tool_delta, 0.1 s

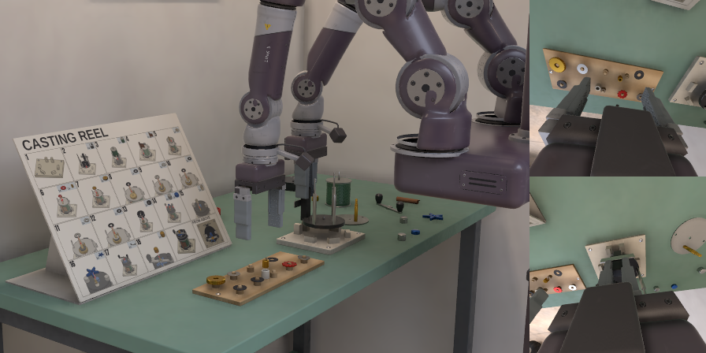R 92 397 1700, 1 100 0, 57 0 82, 17. L -4 410 1468, 0 100 0, 56 0 83, 94. Base. Camera 1348, 0 21 98, 100 -1 0

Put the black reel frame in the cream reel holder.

R499496500500500500494 L500500500500500500500 B500500500
